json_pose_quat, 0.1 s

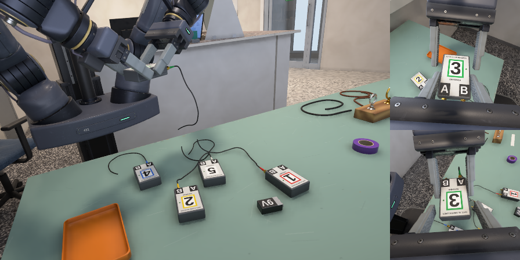R 505 2 277, -16 74 -66, 98 21 0, 74. L 496 42 280, 16 -74 -66, -98 -21 1, 54. Camera 1022 -207 362, -76 52 -40, 59 80 -9
{"right": {"position": [0.505, 0.002, 0.277], "rotation": [0.322, -0.570, -0.710, -0.260], "gripper": 0.074}, "left": {"position": [0.496, 0.042, 0.280], "rotation": [0.262, 0.709, -0.570, 0.321], "gripper": 0.054}}

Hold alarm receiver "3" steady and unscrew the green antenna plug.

{"right": {"position": [0.505, 0.002, 0.278], "rotation": [0.322, -0.572, -0.708, -0.261], "gripper": 0.034}, "left": {"gripper": 0.044}}
